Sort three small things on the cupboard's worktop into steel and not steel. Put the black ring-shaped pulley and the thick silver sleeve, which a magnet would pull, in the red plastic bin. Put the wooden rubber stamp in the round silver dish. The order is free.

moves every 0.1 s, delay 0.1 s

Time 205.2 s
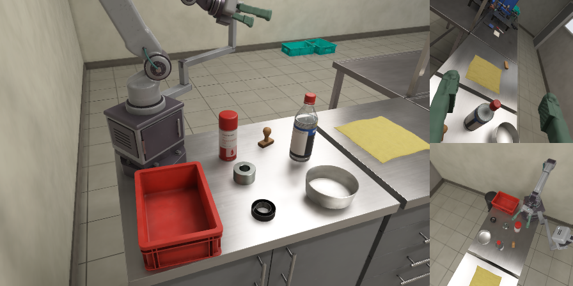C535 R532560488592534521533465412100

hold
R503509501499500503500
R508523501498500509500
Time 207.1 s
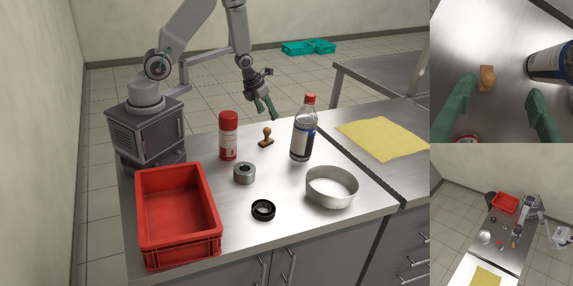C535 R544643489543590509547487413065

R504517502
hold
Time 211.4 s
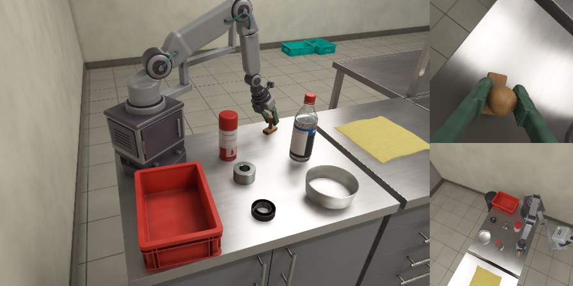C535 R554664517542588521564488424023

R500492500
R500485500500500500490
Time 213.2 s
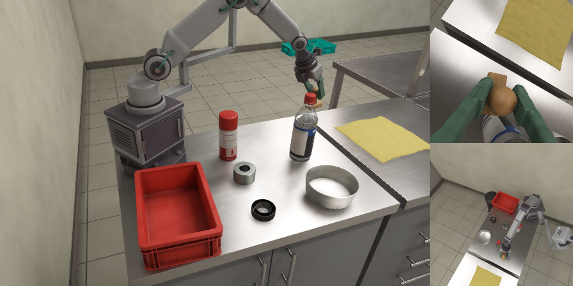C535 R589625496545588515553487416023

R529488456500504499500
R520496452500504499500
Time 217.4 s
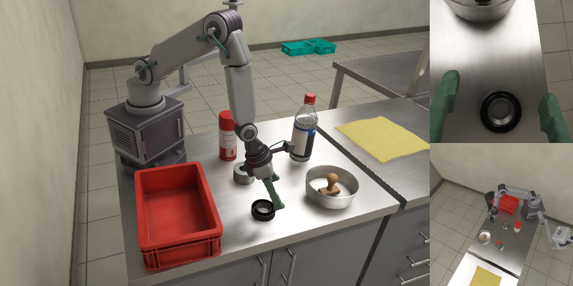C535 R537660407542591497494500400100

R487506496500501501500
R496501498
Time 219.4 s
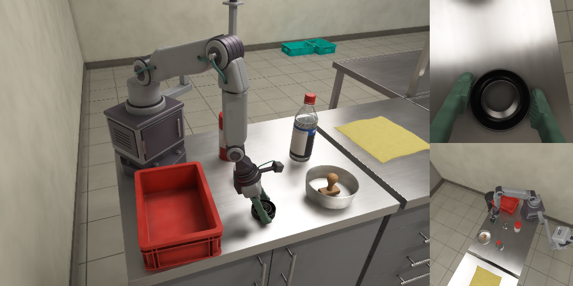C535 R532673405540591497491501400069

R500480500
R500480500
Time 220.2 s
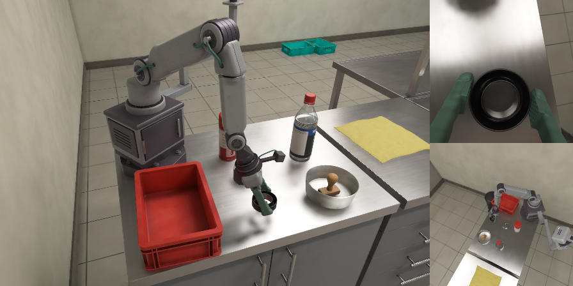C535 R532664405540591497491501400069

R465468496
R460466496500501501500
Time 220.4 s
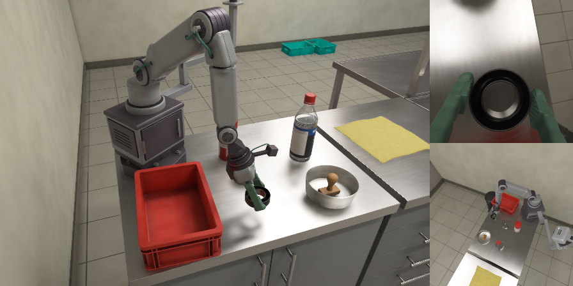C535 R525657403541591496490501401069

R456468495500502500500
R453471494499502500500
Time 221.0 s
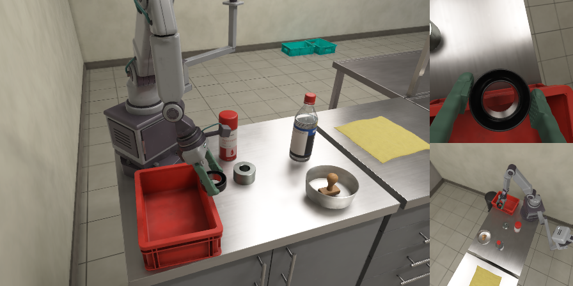C535 R494641399541591494487500401069

R455519496500502501500
R466531500501502501500
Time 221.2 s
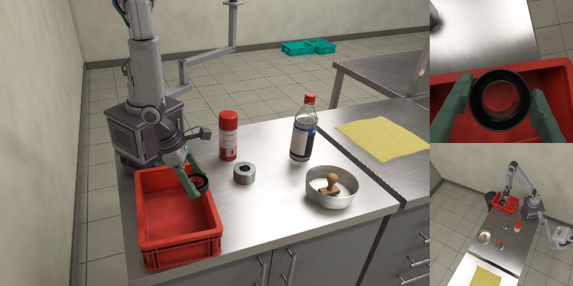C535 R483643398541591494486500401069

R480542505
R490548508501502501500
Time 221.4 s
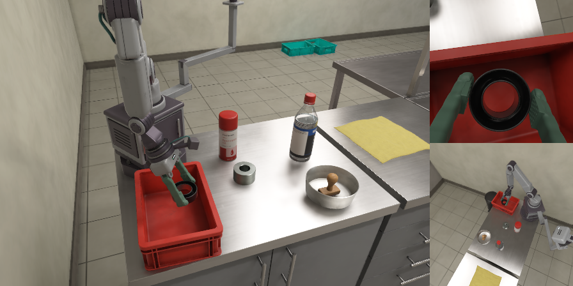C535 R477651398541591494484501401069

R495544507500502501500
R498534505
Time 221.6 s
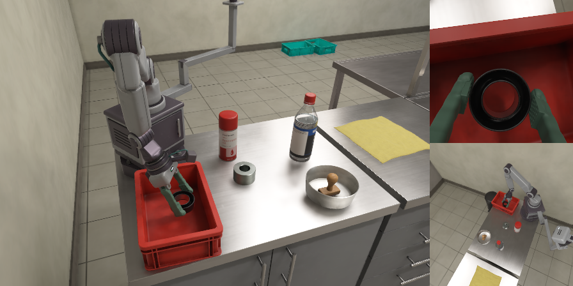C535 R475662400540591494482501402069

R500523503499501500500
R500515501
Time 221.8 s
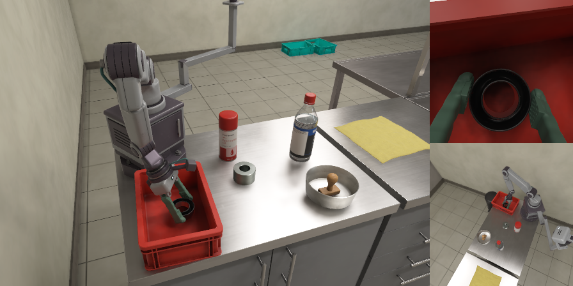C535 R475669401540591493482501402069

R500508500
R500504500500500500519
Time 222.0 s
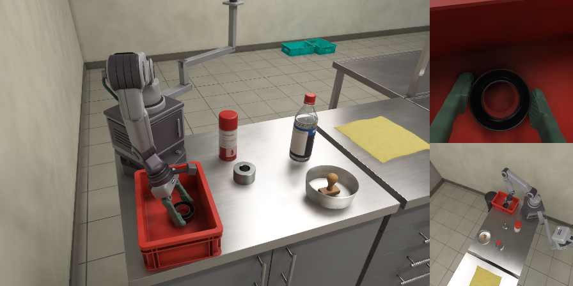C535 R475672402540591493481500402069

hold
hold
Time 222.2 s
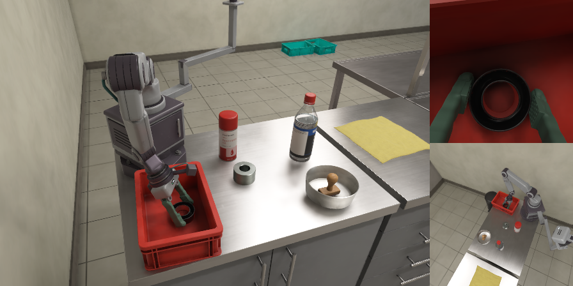C535 R475672402540591493481501402073

hold
hold
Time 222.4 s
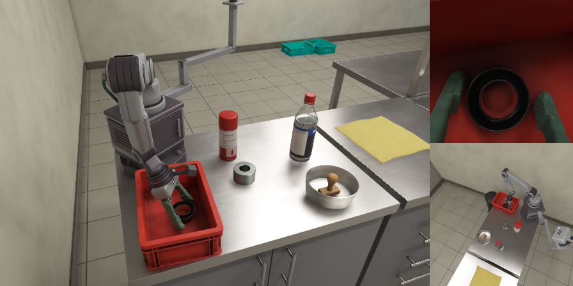C535 R475672402540591493481500402088

hold
R500485500501498500500
R500469500501495500500
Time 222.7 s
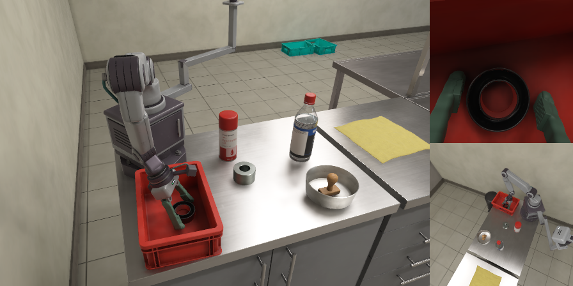C535 R475672402540591493482501402088

R502457500501492500500
R504453503501489501500
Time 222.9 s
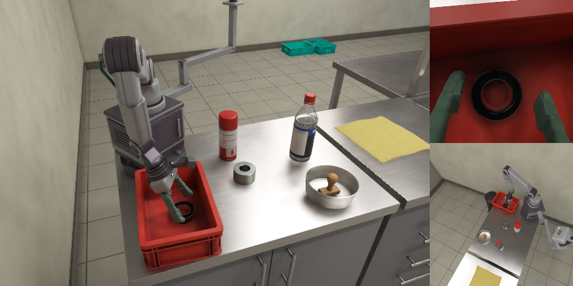C535 R475663402540591496487501401088

R513458506500488501500
R523466509499488501500
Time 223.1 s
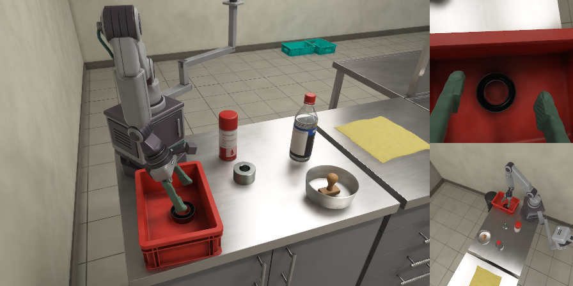C535 R477653402540592499495501400088

R534477515500489501500
R542487521500490501512
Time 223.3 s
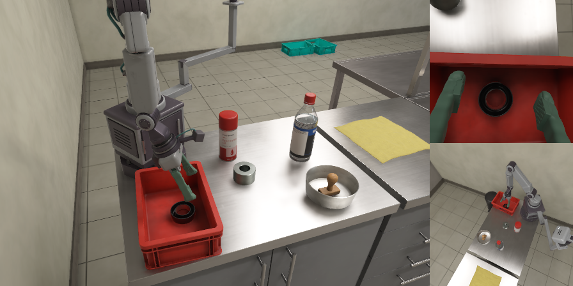C535 R483646404539592502504501400088

R544497525500492500500
R542505528501493499500
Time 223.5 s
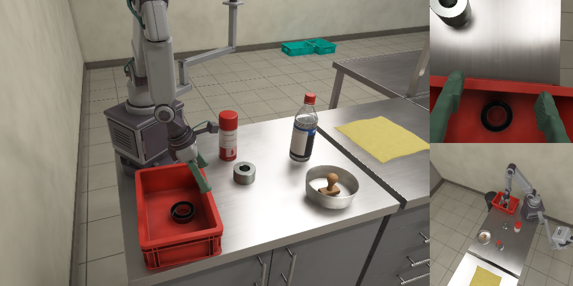C535 R492644409537593505511500401095

R539511531501495499500
R536515534501496499500
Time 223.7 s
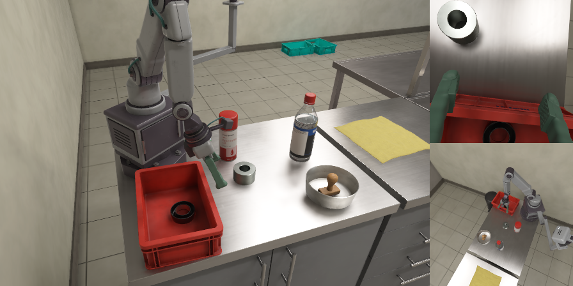C535 R501646416537593507516501401100

R533517536501497499500
R531518537501498499500
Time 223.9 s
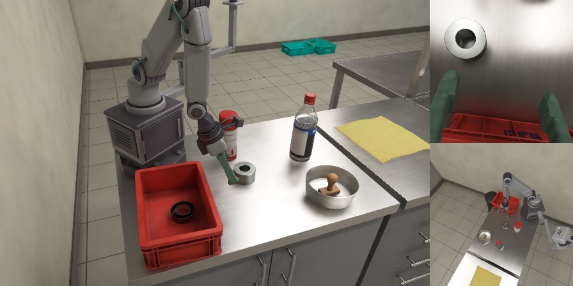C535 R509649424537592509519502402100

R527518537500498498500
R523517536
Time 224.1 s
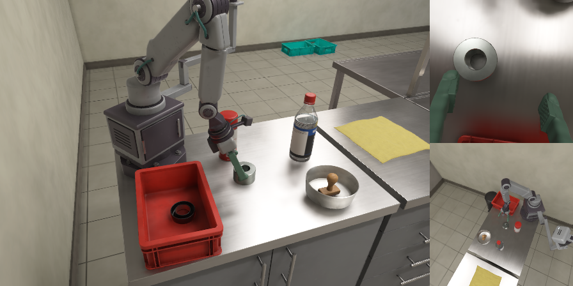C535 R515653432537592510520502402100

R516514529499499498500
R511510521
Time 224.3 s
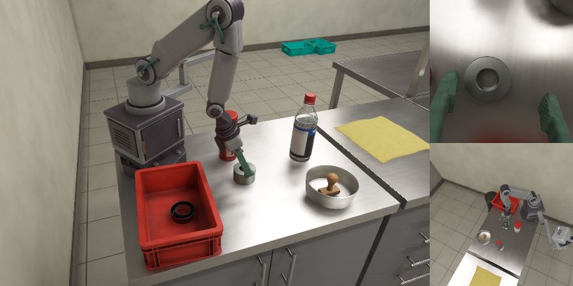C535 R520657440538592509521501402100

R505505511
hold
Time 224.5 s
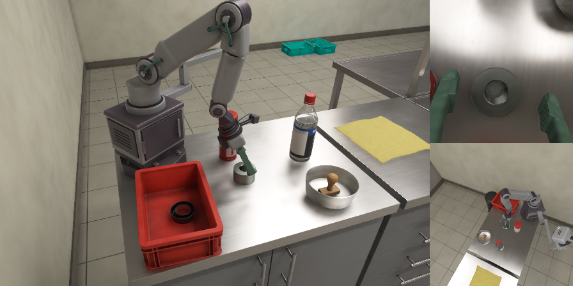C535 R522659443539592509521500402100

R500500500
R500500500
R500502500
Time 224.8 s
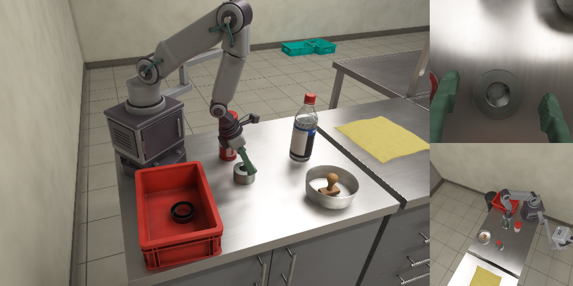C535 R522659444539592509521500402100

R500515500
R501527499
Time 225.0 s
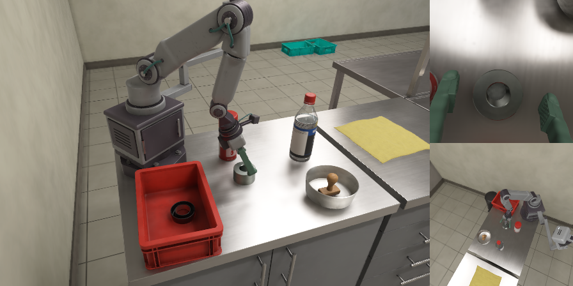C535 R522660444539592509521500402100

R501527499
R500519500
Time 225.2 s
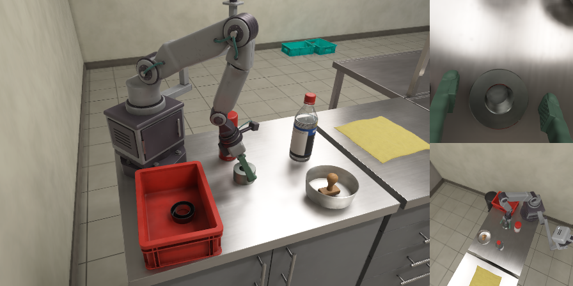C535 R522667444539592509521501402100

R499510500
R500503500
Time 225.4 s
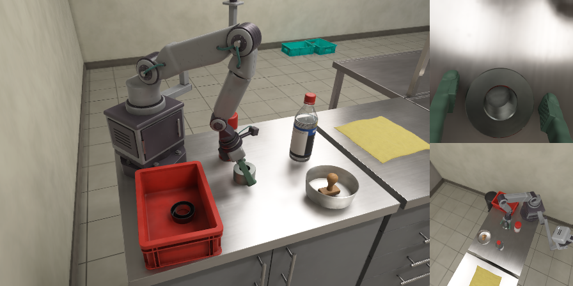C535 R522670444539592509521500402100

hold
R500500500500500500462
hold
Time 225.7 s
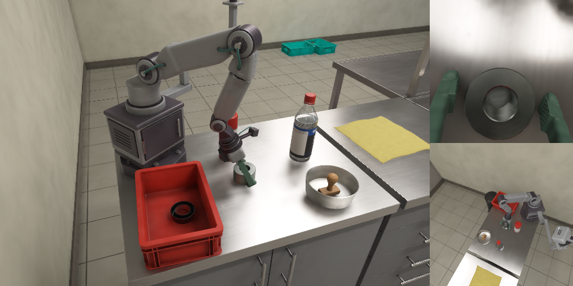C535 R522670444539592509521500402100

hold
hold
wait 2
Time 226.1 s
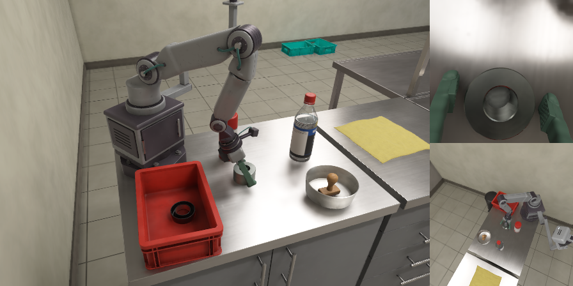C535 R522670444539592509521500402098

hold
hold
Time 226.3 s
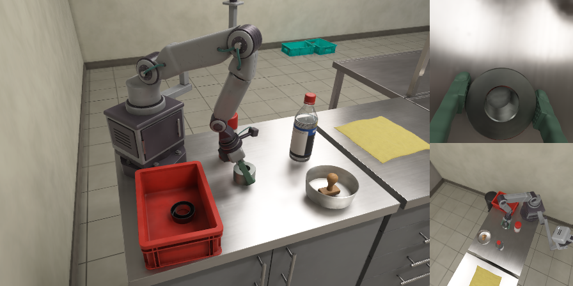C535 R522670444539592509521500402076

hold
hold
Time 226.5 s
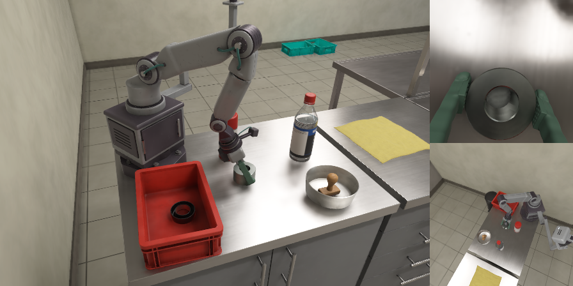C535 R522670444539592509521500402075

R500498500
R500492500
R500484500
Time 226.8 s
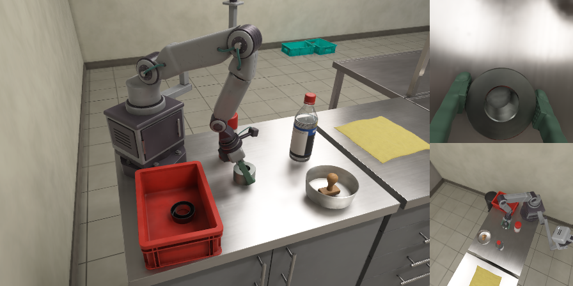C535 R522670444539592509521500402074

R500478500
R500474500
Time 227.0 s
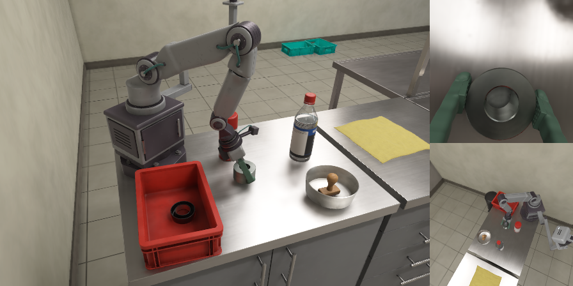C535 R522668444539592509521501402074

R499482500
hold
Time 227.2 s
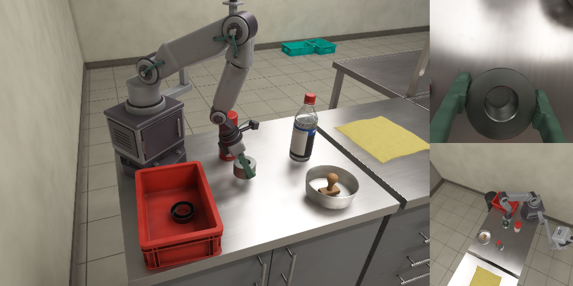C535 R522663444539592509521500402074

hold
hold
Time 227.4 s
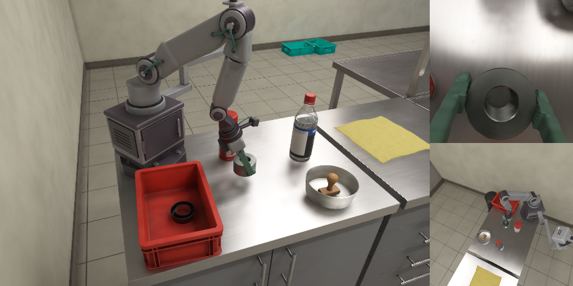C535 R522662444539592509521500402074

R497489487500504500500
R492481473500508500500
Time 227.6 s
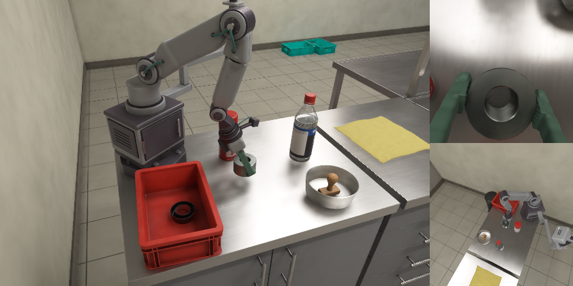C535 R522662444539592509521500402074

R488475463501511501500
R486473459500513501500
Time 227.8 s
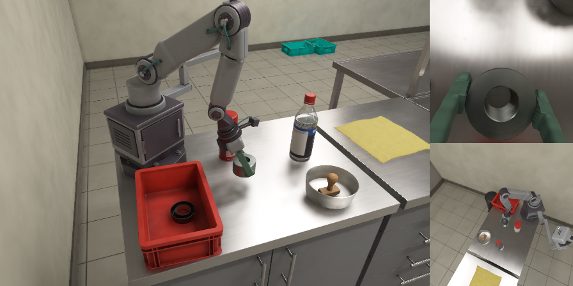C535 R520658438540592507516501401074

R483472458499515500500
R480473459500515500500
